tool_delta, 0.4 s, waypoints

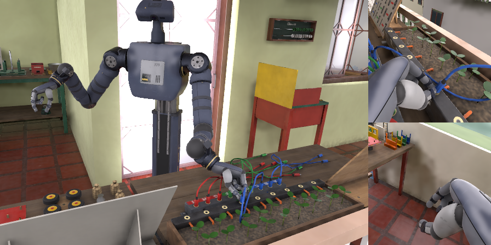R -629 396 1272, 5 92 -39, -84 -17 -52, 15, tips 15 25 124, 15 68 126, 6 43 74, -10 40 66, -21 39 59. L 206 529 824, 21 69 -69, -97 10 -20, 0, tips 16 -46 121, 16 -53 125, 7 -45 63, -10 -43 56, -22 -41 50. Base. Camera 611, 1 32 95, 100 -4 0

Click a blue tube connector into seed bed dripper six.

R503501502500500500499t500500500i500500500m500500500r500500499l500500500 L506499503496499496500t499514503i498491501m499502508r500502507l501502507 B500500500
